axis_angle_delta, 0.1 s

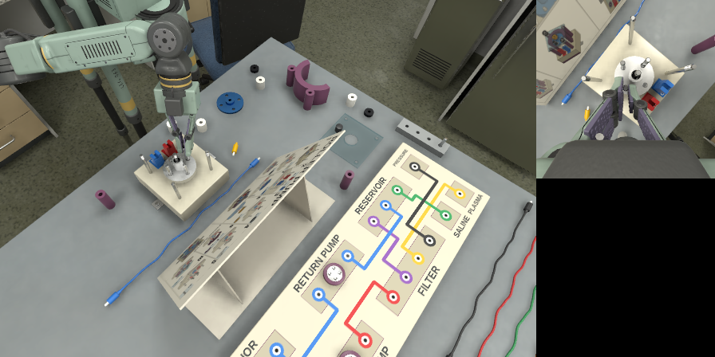R 514 -200 118, 25 -31 -92, -77 -63 0, 7. Base. Camera 938 -418 783, -29 37 -88, 75 66 3

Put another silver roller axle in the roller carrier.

position: 0.0 0.0 -0.9; rotation: 0.50 -0.19 0.85 0.1; gripper: 0.0
base: 0.0 0.0 0.0
